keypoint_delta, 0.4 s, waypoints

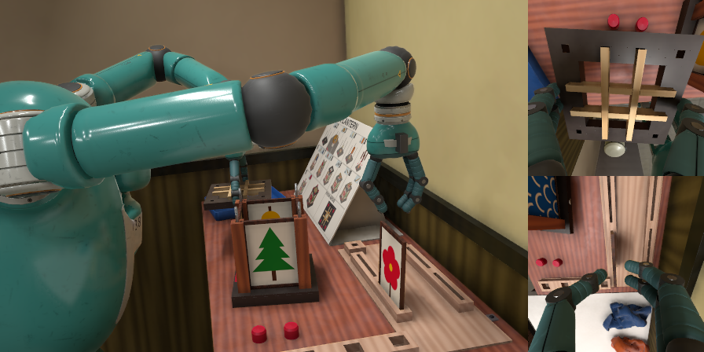R 204 306 830, 0 100 1, 99 0 15, 24, tips 0 -21 145, 12 20 147, -12 20 147. L -93 362 1157, 0 100 3, -2 3 -100, 126, tips 0 88 137, 12 -80 143, -12 -80 143. Base. Camera 506, -2 27 96, 100 9 0

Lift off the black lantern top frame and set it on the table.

R500500500495499499504499500t500500501i500500500m500500500 L499589500501499500503499500t500482508i500515505m500515506 B500500500
